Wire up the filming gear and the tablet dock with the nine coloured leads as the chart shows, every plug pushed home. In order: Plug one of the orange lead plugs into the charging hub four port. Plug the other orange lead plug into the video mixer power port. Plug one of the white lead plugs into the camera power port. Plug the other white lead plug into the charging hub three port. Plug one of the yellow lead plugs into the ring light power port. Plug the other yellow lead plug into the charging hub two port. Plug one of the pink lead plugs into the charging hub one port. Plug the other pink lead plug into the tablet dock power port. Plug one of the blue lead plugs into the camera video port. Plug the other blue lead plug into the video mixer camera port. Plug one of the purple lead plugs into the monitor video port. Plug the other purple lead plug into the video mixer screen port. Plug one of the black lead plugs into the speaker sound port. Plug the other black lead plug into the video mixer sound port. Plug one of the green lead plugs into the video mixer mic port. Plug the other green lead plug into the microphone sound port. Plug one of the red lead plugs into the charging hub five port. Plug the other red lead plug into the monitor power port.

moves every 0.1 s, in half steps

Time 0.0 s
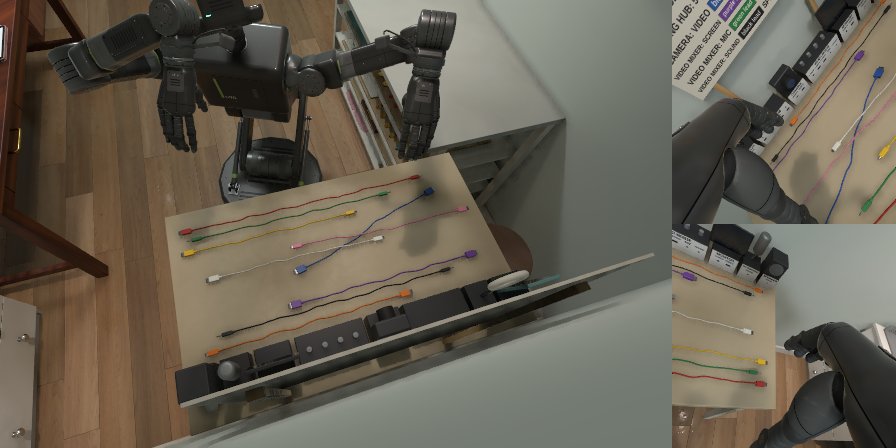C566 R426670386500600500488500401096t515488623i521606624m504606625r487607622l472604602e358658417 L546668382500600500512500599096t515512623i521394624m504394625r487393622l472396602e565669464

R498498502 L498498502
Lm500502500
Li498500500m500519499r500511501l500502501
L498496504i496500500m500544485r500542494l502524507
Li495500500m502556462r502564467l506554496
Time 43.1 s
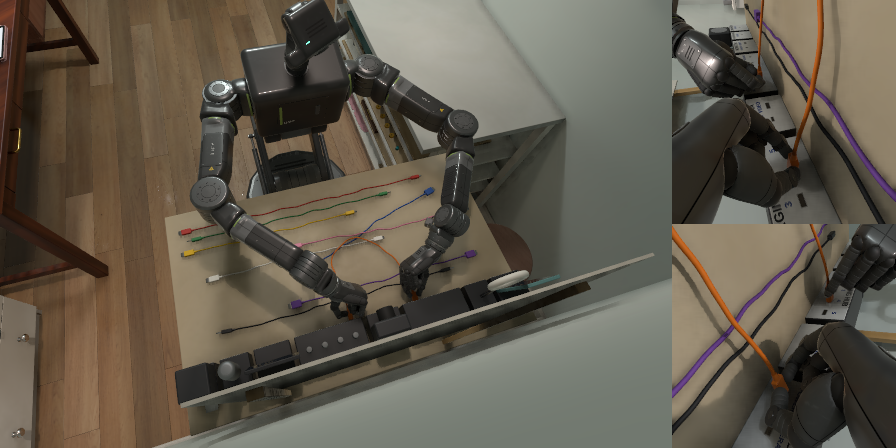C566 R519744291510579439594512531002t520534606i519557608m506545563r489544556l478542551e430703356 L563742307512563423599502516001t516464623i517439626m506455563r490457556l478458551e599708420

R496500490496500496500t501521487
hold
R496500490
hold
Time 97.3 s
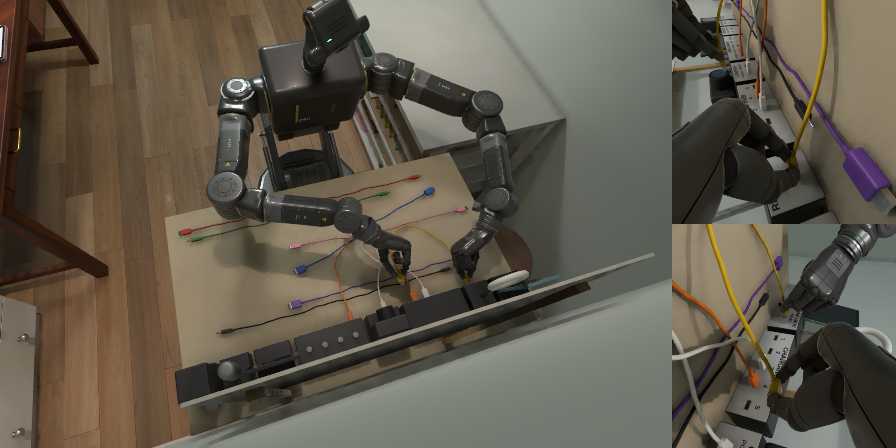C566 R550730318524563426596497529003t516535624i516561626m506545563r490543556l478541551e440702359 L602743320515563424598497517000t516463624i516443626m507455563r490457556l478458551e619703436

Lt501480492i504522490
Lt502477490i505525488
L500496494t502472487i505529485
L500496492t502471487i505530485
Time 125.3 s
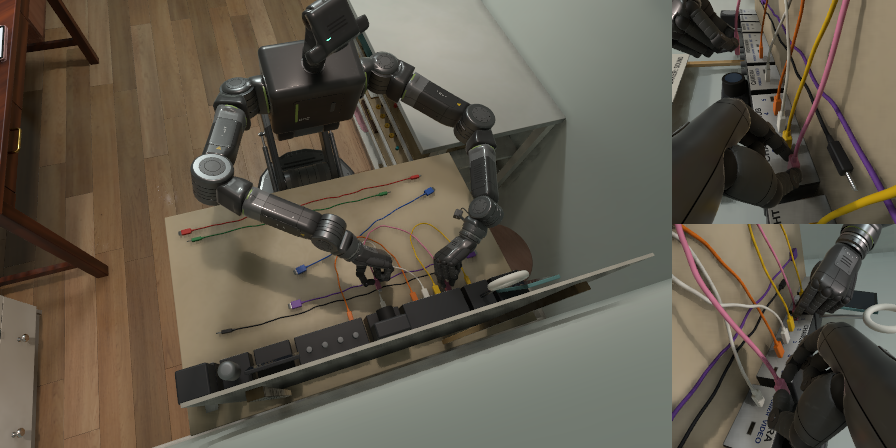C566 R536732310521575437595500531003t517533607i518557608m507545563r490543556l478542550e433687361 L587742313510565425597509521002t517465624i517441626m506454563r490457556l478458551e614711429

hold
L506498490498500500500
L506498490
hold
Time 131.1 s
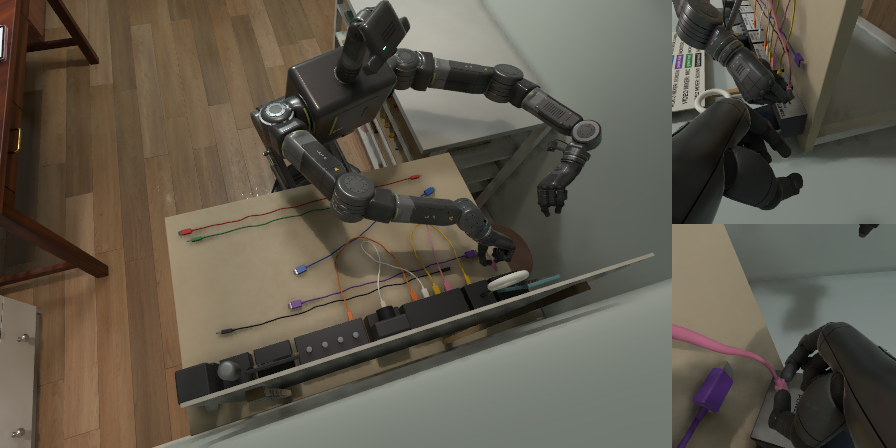C566 R624744327517576438597500526002t517534607i519557608m507545563r490543556l478542550e515693354 L666724362521563425596501528009t515470625i515436626m506456574r490460566l478461560e643705468

R500508490e508524502
R500500496e506518502
hold
hold
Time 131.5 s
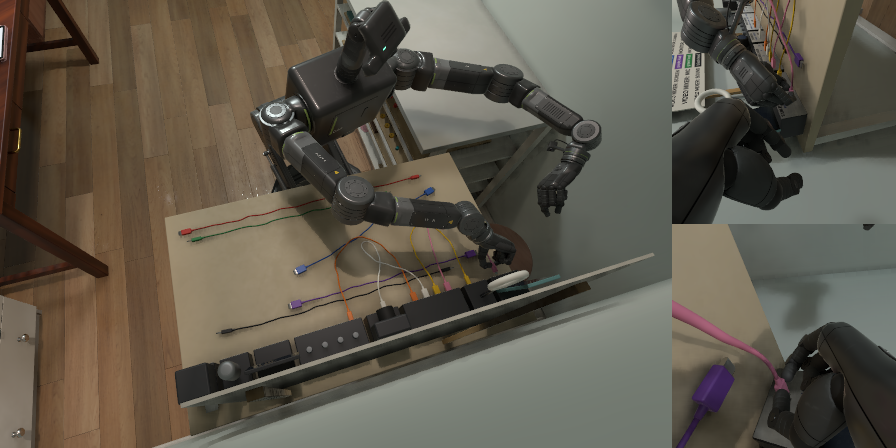C566 R625745326517577438597499526002t517533607i519557608m507545563r490543556l478542550e516696354 L666724362521563425596501528009t515470625i515436626m506456574r490460566l478461560e643705468

hold
hold
R498498498498498502500
R498498496496496506500e512514506
R498498496496496508500
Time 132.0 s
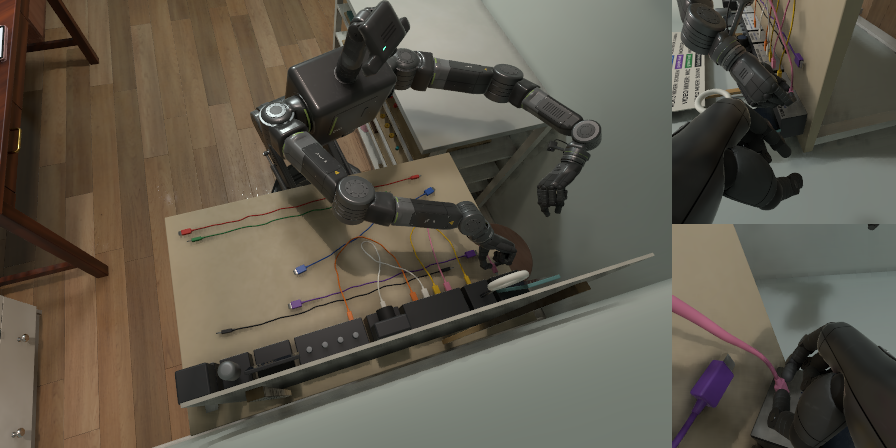C566 R625745325516576437596503528002t517533607i519557608m507545563r490543556l478542550e517697354 L666724362521563425596501528009t515470625i515436626m506456574r490460566l478461560e643705468

R498498494496498508500
R500496492e514516511
R498496492e510522504
R496498492e506520504
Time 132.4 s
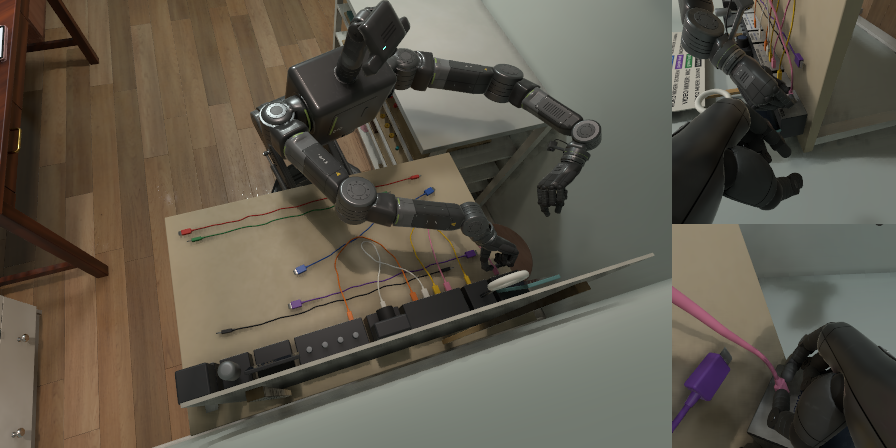C566 R625745324514576436596506528002t518533607i519557608m507545563r490543556l478542550e518699355 L666724362521563425596501528009t515470625i515436626m506456574r490460566l478461560e643705468

R496498490e506516504
Rt500509496i501492496
R494500494t500510495i501491495
Rt500512494i502489494
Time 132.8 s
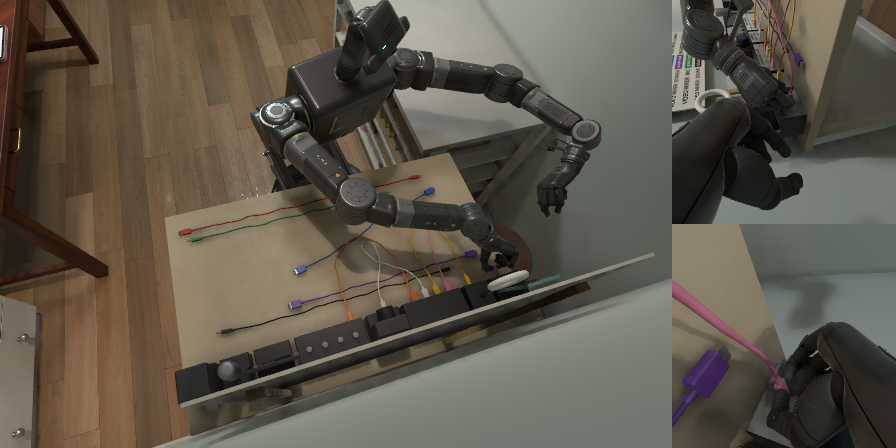C566 R625744323514576436596506528003t518533607i518557608m507545563r490543556l478542550e518701355 L666724362521563425596501528009t515470625i515436626m506456574r490460566l478461560e643705468

R494498494498500500500t501513493i503488493
Rt501515492i503487492
R496498494
hold
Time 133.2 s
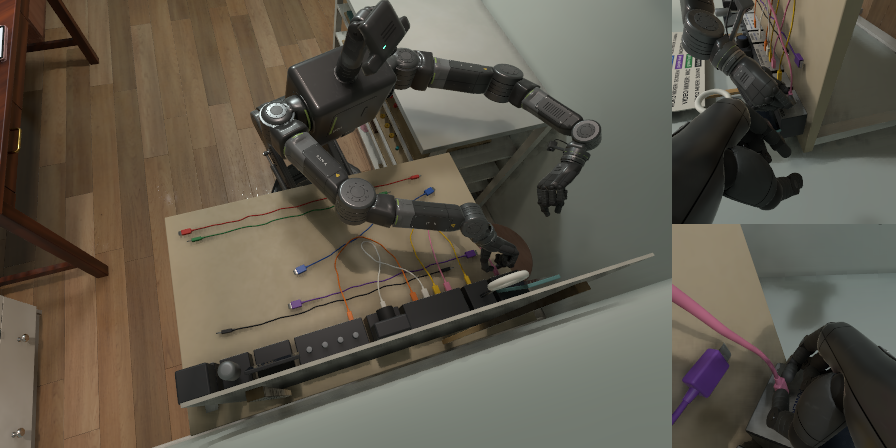C566 R625744323515575436596506529002t518533607i518557608m507545563r490543556l478542550e518701355 L666724362521563425596501528009t515470625i515436626m506456574r490460566l478461560e643705468

hold
hold
Rt501518490i504484490
R496500492t501520488i504483488
R496500488498500502500i504482488
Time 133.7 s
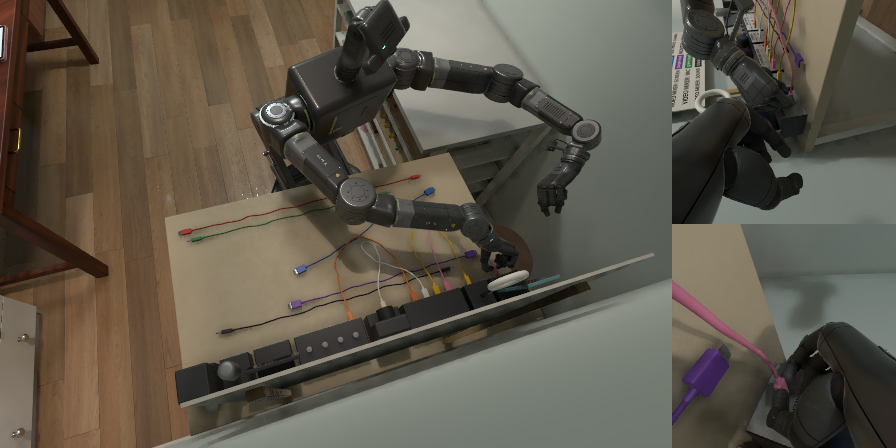C566 R625744323514575436596506529002t518533607i519557607m507545563r490543556l478542550e518701355 L666724362521563425596501528009t515470625i515436626m506456574r490460566l478461560e643705468

R496500488496502502500
R494500488494502502500
R495500486
hold
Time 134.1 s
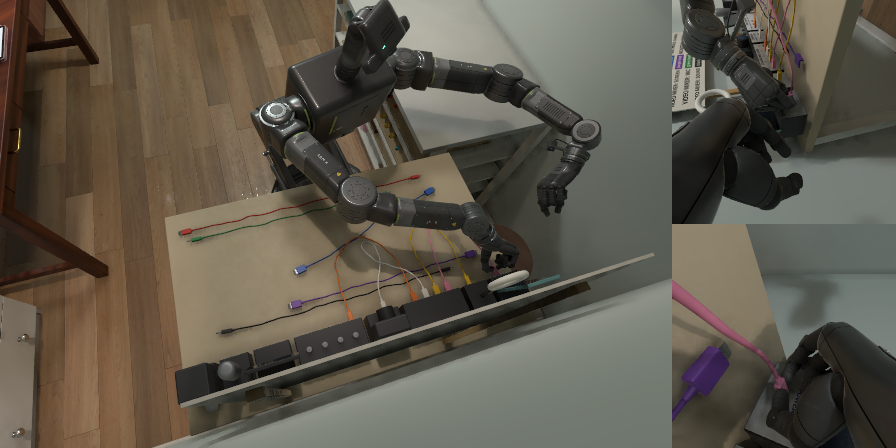C566 R625744323514574434596508529002t518533607i519557607m507545563r490543556l478542550e519701356 L666724362521563425596501528009t515470625i515436626m506456574r490460566l478461560e643705467

hold
R495500486
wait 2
R493498484
R493498482
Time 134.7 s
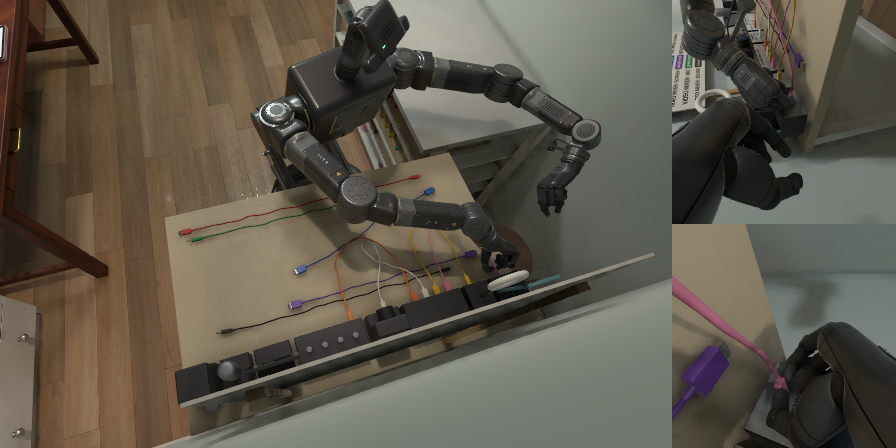C566 R625744322514574434595508529002t519533607i519557607m507545563r490543556l478542550e519701356 L666724362521563425596501528009t515470625i515436626m506456574r490460566l478461560e642705467

R495500480
hold
R493500480496500500500
R491502482492496498500
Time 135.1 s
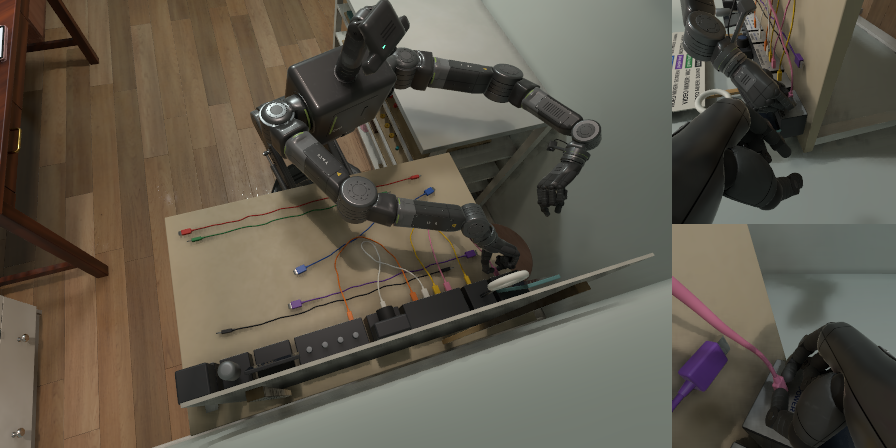C566 R626744321514573433595508529002t519533607i519557607m507545563r490543556l478542550e519701356 L666724362521563425596501528009t515470625i515436626m506456574r490460566l478461560e642705467

R491500482494494498500
R491498482502492502500
R491498480508496504500
R493498478510504502500
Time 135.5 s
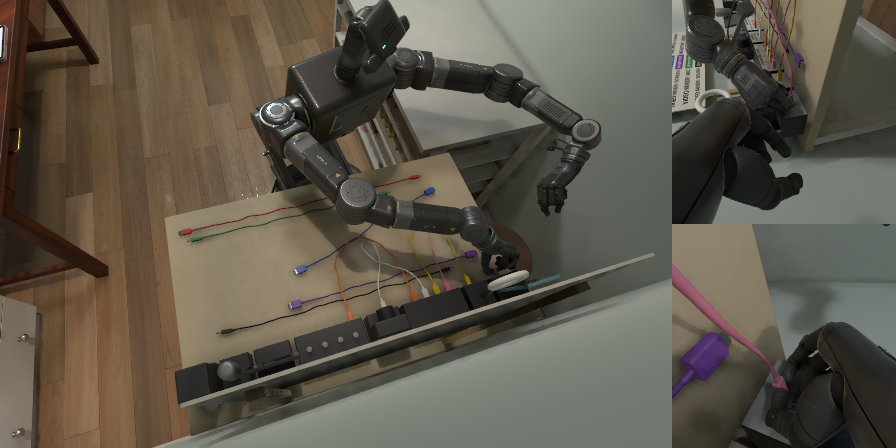C566 R626744321517575436594508534002t520533607i519557607m507545563r490543556l478542550e519702356 L666724362521563425596501528009t515470625i515436626m506456574r490460566l478461560e643705467

R495498478506510502500
R497498480502516502500
R497500482498516500500
R495500482492514498500
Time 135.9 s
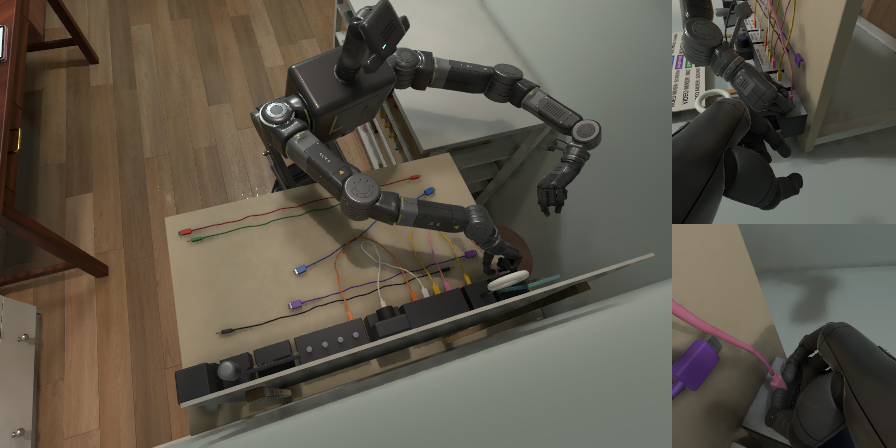C566 R626744320511576436596508527002t520533607i519557607m507545563r490543556l478542550e522702358 L666724362521563425596501528009t515470625i515436626m506456574r490460566l478461560e642705467

R493502482490508498500t499521488
R493502482488502498500
R493502480492498498500
R491500478500494500500
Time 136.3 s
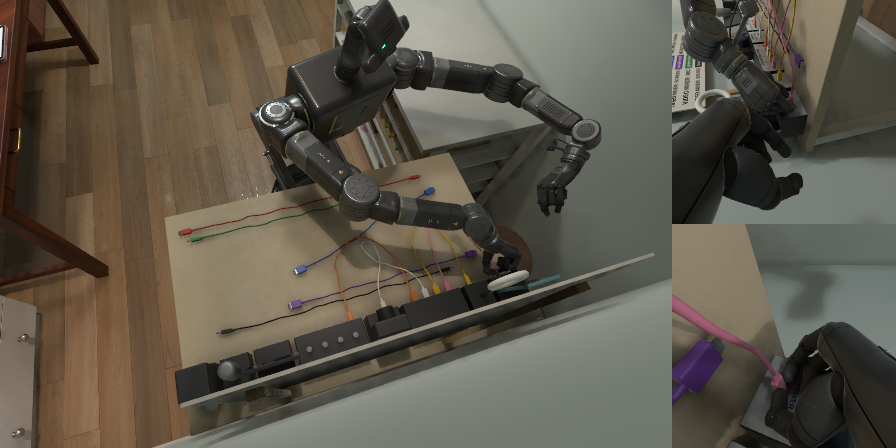C566 R626744320512572432596508525002t520533607i519557607m507545563r490543556l478542550e521701358 L666724362521563425596501528009t515470625i515436626m506456574r490460566l478461560e642705467

R491500478506494502500t500521487
hold
hold
hold
R494500492500500500500t500511494i502490495
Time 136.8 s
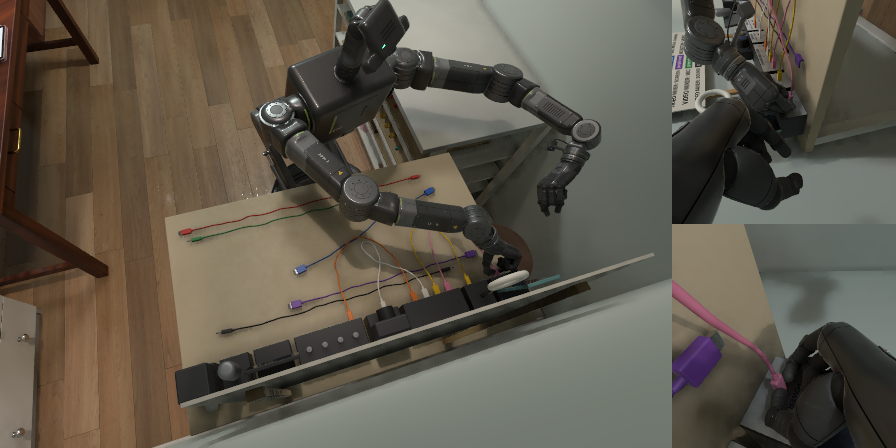C566 R626744320513574434596508528002t520533607i519557607m507545563r490543556l478542550e521702357 L666724362521563425596501528009t515470625i515436626m506456574r490460566l478461560e642705467

R493500484t500499500i500499500
R493500486i500501500
R494500492t499498501i499501500
R494498504t500497501i500502500
